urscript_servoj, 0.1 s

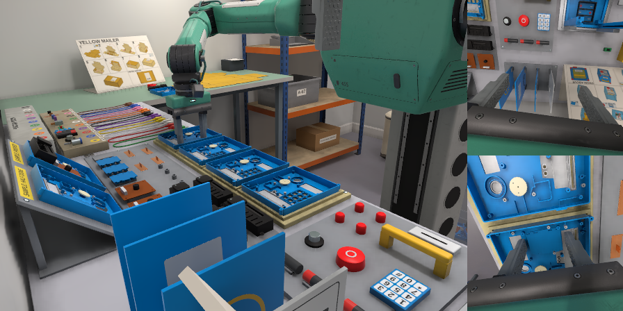R joints 94 65 -110 124 -98 76 -36, 456 -304 16, 0 0 -100, 99 11 0, 60. L joints 115 61 -94 101 -74 105 -138, 546 365 293, 0 0 -100, 0 100 0, 110. Torso joints 563. Camera 755 533 307, -42 -83 -37, -88 47 -5
servoj([1.6415, 1.1343, -1.9134, 2.1698, -1.7103, 1.3221, -0.6353]) # right
rq_move(116) # right
servoj([2.0132, 1.0572, -1.6476, 1.7616, -1.2955, 1.8301, -2.4091]) # left
rq_move(0) # left
set_torso([0.563])

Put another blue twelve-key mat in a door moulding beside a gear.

servoj([1.6400, 1.1364, -1.9142, 2.1698, -1.7122, 1.3209, -0.6371]) # right
rq_move(104) # right
